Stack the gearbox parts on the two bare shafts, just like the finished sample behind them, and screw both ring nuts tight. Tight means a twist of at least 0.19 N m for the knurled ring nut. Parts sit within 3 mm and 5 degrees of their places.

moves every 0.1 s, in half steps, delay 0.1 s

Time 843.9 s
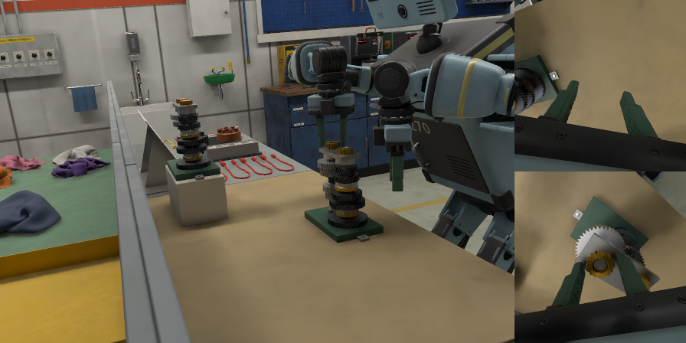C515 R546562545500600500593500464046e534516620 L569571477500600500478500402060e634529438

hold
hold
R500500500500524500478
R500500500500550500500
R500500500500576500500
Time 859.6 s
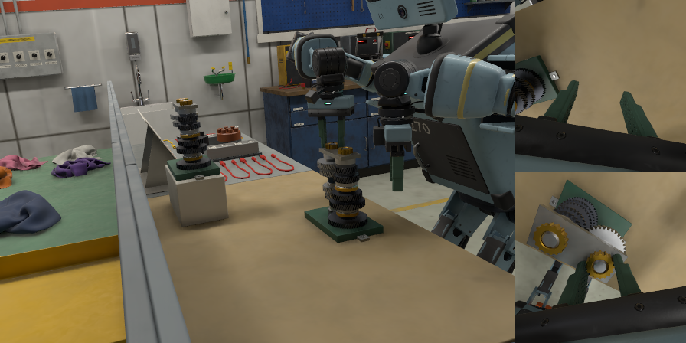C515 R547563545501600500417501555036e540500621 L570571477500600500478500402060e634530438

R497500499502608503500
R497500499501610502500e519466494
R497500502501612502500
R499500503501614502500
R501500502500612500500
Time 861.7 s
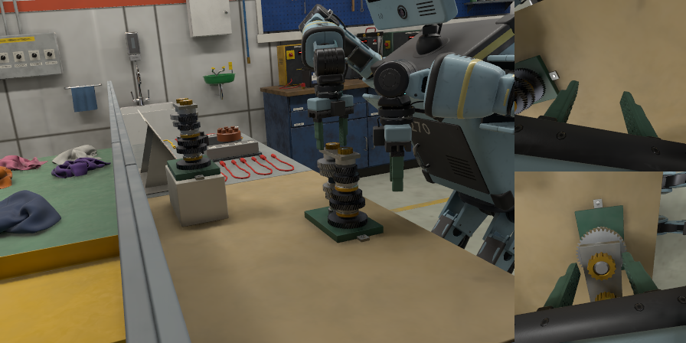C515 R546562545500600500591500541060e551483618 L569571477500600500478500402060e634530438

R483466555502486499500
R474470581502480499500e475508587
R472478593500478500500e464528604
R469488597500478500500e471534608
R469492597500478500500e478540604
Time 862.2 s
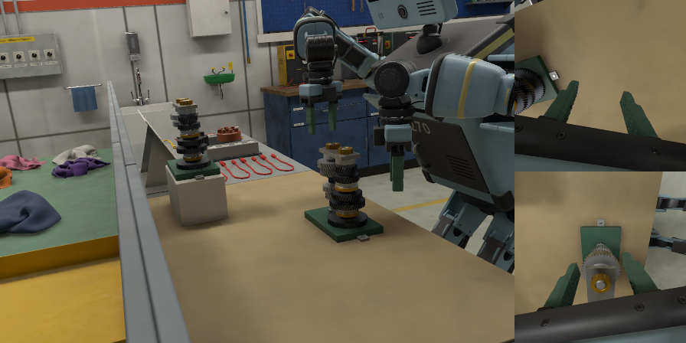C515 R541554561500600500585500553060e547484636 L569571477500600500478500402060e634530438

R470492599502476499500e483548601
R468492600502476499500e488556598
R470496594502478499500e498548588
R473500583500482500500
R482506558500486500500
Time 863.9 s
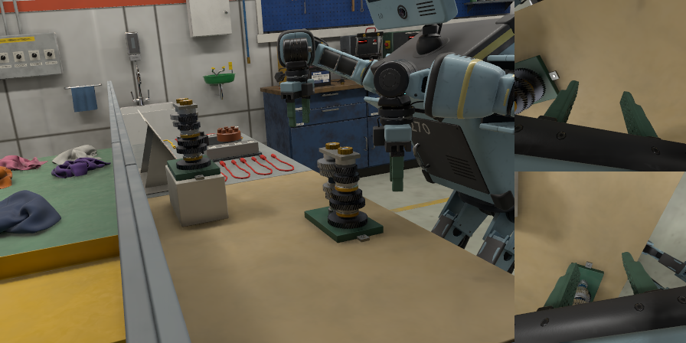C515 R530555596500600500566500575060e545500672 L569571477500600500478500402060e634530438

done
